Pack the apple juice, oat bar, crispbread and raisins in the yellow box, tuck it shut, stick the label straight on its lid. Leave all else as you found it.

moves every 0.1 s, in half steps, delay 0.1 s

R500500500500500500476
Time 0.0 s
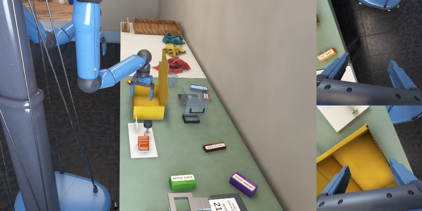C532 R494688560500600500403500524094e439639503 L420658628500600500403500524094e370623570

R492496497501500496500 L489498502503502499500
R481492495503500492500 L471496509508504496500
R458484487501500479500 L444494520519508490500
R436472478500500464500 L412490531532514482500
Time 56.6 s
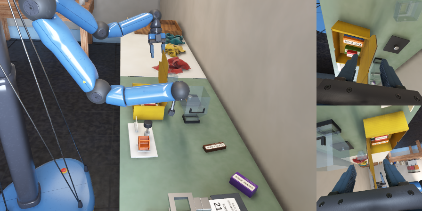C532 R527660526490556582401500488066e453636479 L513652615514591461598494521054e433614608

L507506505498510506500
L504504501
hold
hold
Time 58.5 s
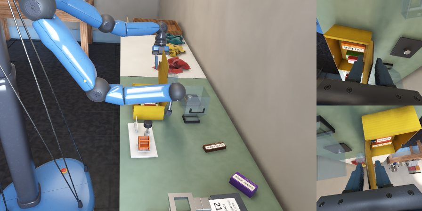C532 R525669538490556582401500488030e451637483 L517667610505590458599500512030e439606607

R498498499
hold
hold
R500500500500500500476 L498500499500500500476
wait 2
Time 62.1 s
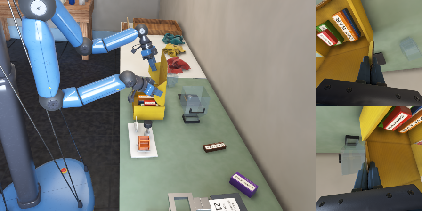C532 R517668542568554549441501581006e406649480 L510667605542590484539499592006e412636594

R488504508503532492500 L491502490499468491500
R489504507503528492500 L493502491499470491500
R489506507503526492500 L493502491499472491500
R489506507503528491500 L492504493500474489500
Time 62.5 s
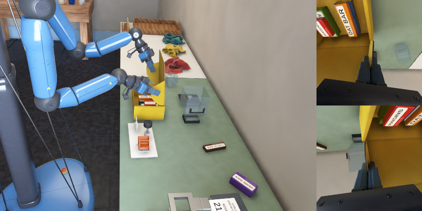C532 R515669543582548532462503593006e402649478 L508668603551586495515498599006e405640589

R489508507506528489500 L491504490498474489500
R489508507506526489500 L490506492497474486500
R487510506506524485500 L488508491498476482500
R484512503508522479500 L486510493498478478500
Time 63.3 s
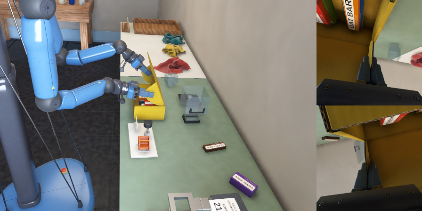C532 R508673545598516509491498600006e403649477 L502672600575565511485501599006e382648583

R488514498501498479500 L485514499504504478500
R494510500500498487500 L492510499503502486500
L496504499502502494500
R500502500500500500500
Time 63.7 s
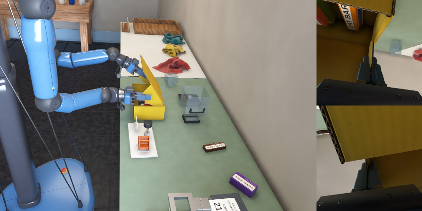C532 R506676545599501511489499599006e403649477 L499675600584553511487501599006e371649581

L500500500
hold
L500500500500500500540
L500500500500500500540
L500500500500500500540
L500500500500500500540
L500500500500500500540
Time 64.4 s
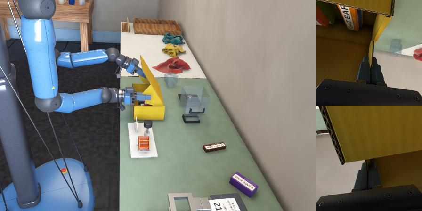C532 R506676545599502511489499599006e403649477 L499675600584553510488500599009e371649581

L500500500500500500540
L500500500500500500532
hold
hold
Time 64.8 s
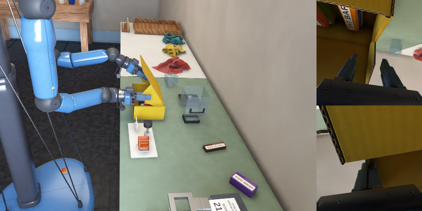C532 R506676545599502511489499599006e403649477 L499675600584553510488500599062e371649581

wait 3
L498498499
L488490498
L472482496
L448466491504504501500
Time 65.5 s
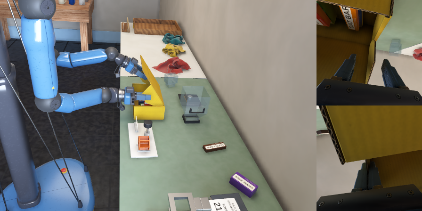C532 R506676545599502511489499599006e403649477 L496673600584553510488500599063e368649580

L431446490511512504500
L435424487522522510500
L449406483532532512500
L469402480538536514500
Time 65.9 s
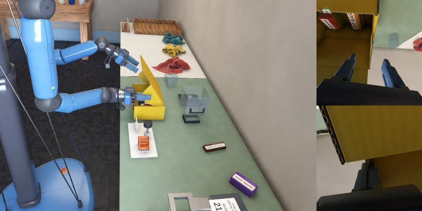C532 R506676545599502511489499599006e403649477 L483659597583556507500487599063e360649579

L485406477539538516500
L501412473541538517500
L516420469540538519500
L530434464537538522500
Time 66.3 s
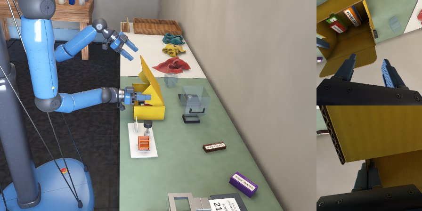C532 R506676545599502511489499599006e403649477 L480639592577564502530460587063e369649581

L541448458537538522500
L553462454536538518500
L562474448536540513500
L565488445535542515500
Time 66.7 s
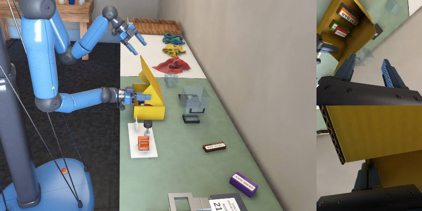C532 R506676545599502511489499599006e403649477 L490629582567574501559446559063e394645581

L564502443534540519500
L557516444529536526500
L544526450526532533500
L528538465521524529500
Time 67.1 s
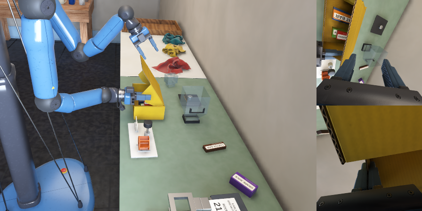C532 R506676545599502511489499599006e403649477 L504632568550586503584450521063e416634574

L510548478514516520500
L489542490507508511500
L474532495
L467532496
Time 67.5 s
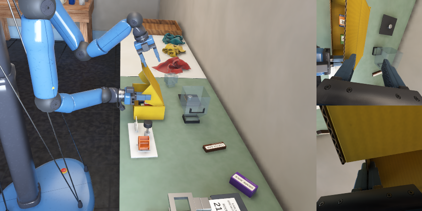C532 R506676545599502511489499599006e403649477 L504640565542591505590458511063e417634572

L465540496
L474550497
L484556498
L496552500
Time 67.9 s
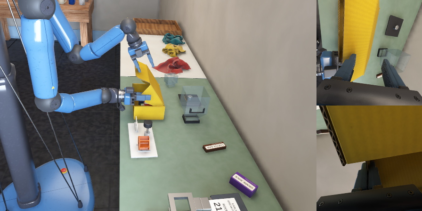C532 R506676545599501511489499599006e403649477 L497650564542591505590458511063e406640573

L504542501
L506524502
L504510501
hold
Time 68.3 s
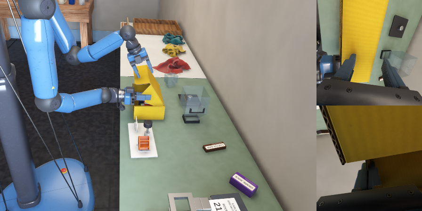C532 R506676545599501511489499599006e403649477 L497655564542591505590458511063e404641573

hold
R500500500499500502512
hold
hold
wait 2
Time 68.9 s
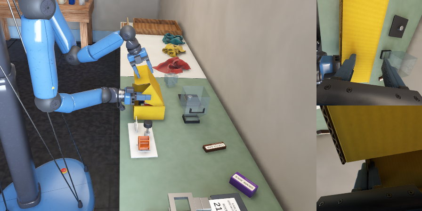C532 R506676545599502511489500599009e403649477 L497655564542591505590458511063e404641573

R500502500500500500500
hold
hold
hold
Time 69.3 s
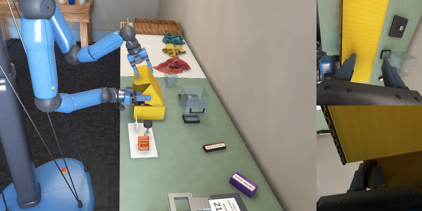C532 R506676545599502511489500599018e403649477 L497655564542591505590458511063e404641573

hold
R492498499
R477498498
R455500494499498502500
R429500489496494505500
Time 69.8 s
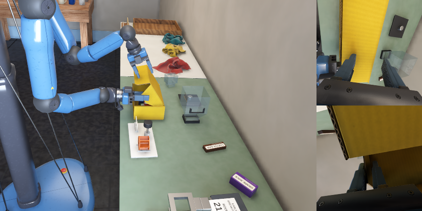C532 R502676544599502511489499599018e402649475 L497655564542591505590458511063e404641573

R427504477491486514500
R445508463483476524500
R470508459480472527500
R490506462484476526500
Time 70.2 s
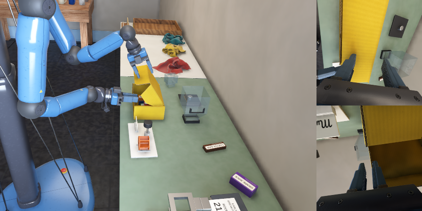C532 R488677538596517524475506597018e394647460 L497655564542591505590458511063e404641573

R503504474489480519500
R511504483493484514500
R515506488494488511500
R515504493497488508500
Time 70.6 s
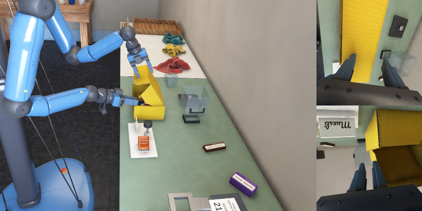C532 R489678533588533535460509591018e383643456 L497655564542591505590458511063e404641573

R515502495498490506500
R516502497498492506500
R516502502500490506500
R518502502500490504500
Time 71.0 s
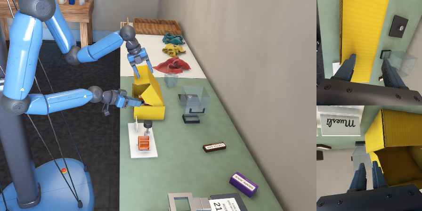C532 R493679532583537542452507587018e380644462 L497655564542591505590458511063e404641573

R518502504501490503500
R519504507504490501500
R521504508504490501500
R523502508504490501500
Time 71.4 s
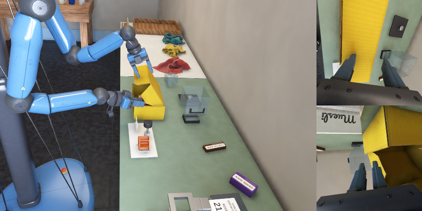C532 R497679533579537548447505584018e381645466 L497655564542591505590458511063e404641573

R526502512506488500500
R529504515507486498500
R529512519506486500500
R530520524504484501500
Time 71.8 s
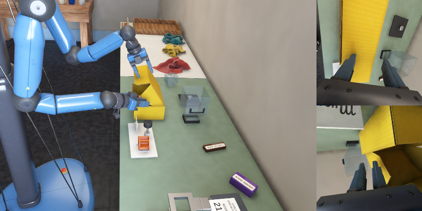C532 R503680535575535557439502579018e385647471 L497655564542591505590458511063e404641573

R523524524502486501500
R511524517
R501524509
R497522503
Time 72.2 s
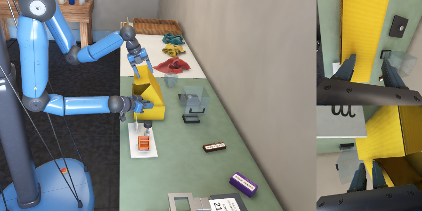C532 R507685539570534563433500574018e392648475 L497655564542591505590458511063e404641573

R497516501
hold
hold
hold
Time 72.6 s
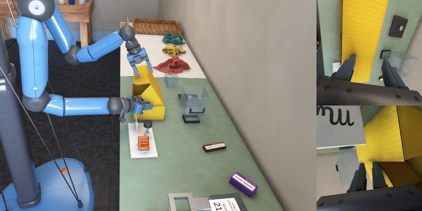C532 R506686540570533563433500575018e393648475 L497655564542591505590458511063e404641573

L504516501499500502503
L502530501
L499540502498500506500
L497548501498500510500
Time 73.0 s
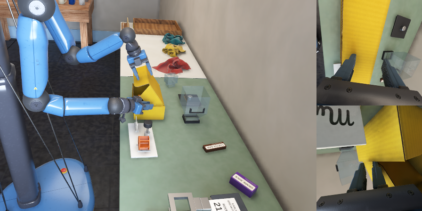C532 R506686540570533563433500575018e393648475 L496659564540591505591460511063e403641574

L501550503498498512500
L504550501497498514500
L506550502499500515500
L506550502499500515500
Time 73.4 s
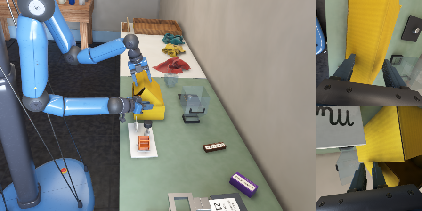C532 R506686540570533563433500575018e393648475 L495669564530595504595470512066e404641574

L504548501498500510500
L501548503499500504500
L496546500499500502500
L489540500498498506500
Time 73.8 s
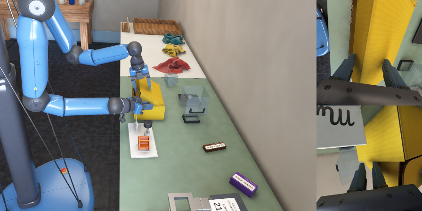C532 R506686540571533563433500575018e393648475 L495680564523597503597477511066e405640574

L485530499496500516500
L484524498497500526500
L484520498496500533500
L484520498496500533500
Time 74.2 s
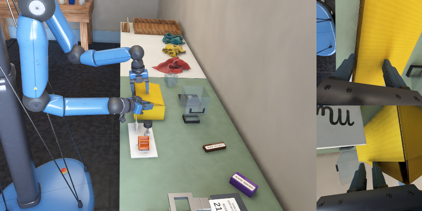C532 R507686540571533563433500575018e393648475 L491685563510599501599490512066e407640574

L487520500497500525500
L491518501496500516500
L496518500
L497518501500500504500
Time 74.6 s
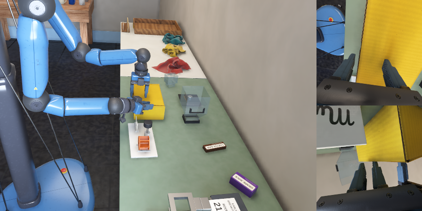C532 R507686540570533563433500575018e393648475 L489688563495600499599505512066e413636574

hold
hold
R500498496497500503522 L499494502
R500480487 L497478501499498502500
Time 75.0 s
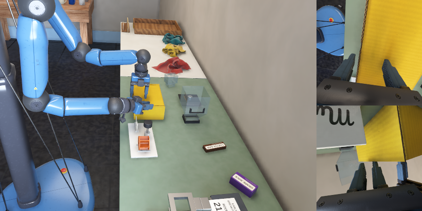C532 R506686540570533563433500575018e393648475 L489689563494600500599506512066e414636574

R512464468491500501500 L493462502497494497500
R518458445483500500500 L480458501496490492500
R529464417475500499500 L456474503492482482500
R539474395466500500500 L432492505489472472500
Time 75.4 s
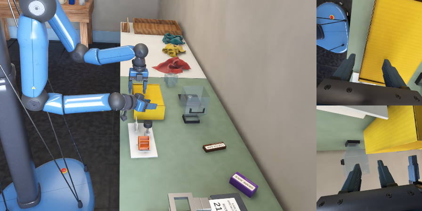C532 R510678527570541559433508574040e391648477 L484682564501600495598499520066e406640576

R542482386460500500500 L409504509485462477500
R544488382455500500500 L398508511482454485500
R546492381451500499500 L395512513482450491500
R548496377449502500500 L396512511483450494500
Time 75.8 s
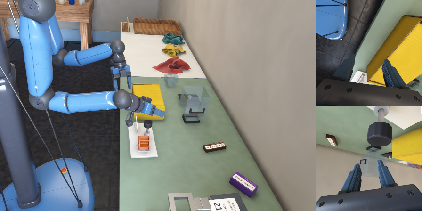C532 R518675505569556545433528568040e397649480 L465683566517598488588491547066e383648579

R546500376447502500500 L403510509483450489500
R544502375445500499500 L409510509483452483500
R542504375444500501500 L410508512485452482500
R540506374442502500500 L410506512485452482500
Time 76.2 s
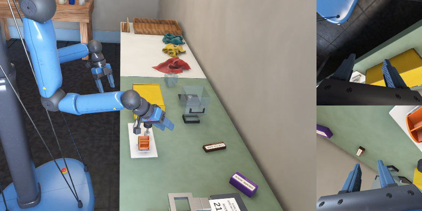C532 R528676477569570519433553552040e408649479 L444685569532593484562492578066e352648581

R542510375442500500500 L406506512485452482500
R542512375444500501500 L401508515485452482500
R542512375445500499500 L401506515487458484500
R542512375447500500500 L409506516488464487500
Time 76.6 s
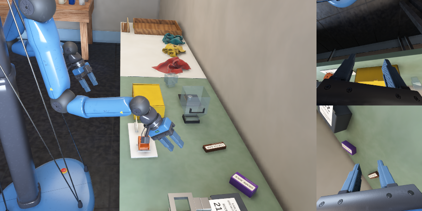C532 R536678448568572489432569526040e419648476 L423686572549586489529496596066e318635583

R541510377451500501500 L434504512493476491500
R541508379453500500500 L459504506496486494500
R540504385458500499500 L482502504
R539500395464500500500
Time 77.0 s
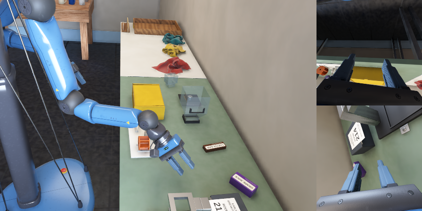C532 R544680421568564464431573500040e429646471 L409687574556583492513500599066e300620590

R529500421475500499500
R520500452485500499500
R509498480
hold
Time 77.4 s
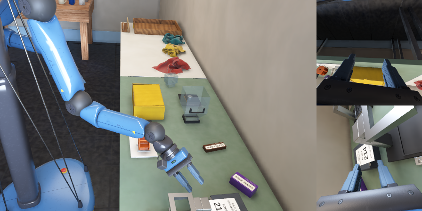C532 R550680405568557454431572488040e437643466 L410687574556583493513500599066e300619589

R499498502
hold
R503502499
R508512495
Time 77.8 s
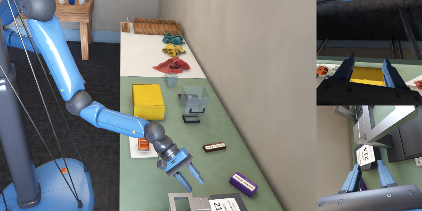C532 R550680405568557454431572488040e437642465 L409687574556583492513500599066e300620589

R514522490
R520532486
R523536483
R523534483
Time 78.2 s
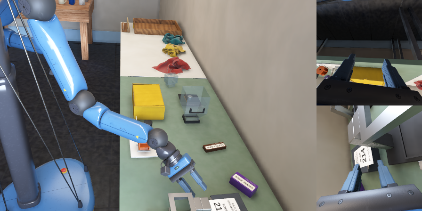C532 R553685403568557454431572488040e441641464 L409687574556583493513500599066e300620589

R520528486
R519516490
R517504494 L500500500
R517500494
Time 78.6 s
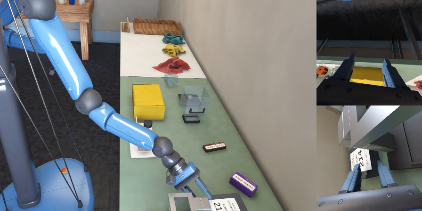C532 R558690400568557454431572488040e449636459 L410687574556583493513500599066e300620589

R517498494
R517492495
R511490498
R509486499
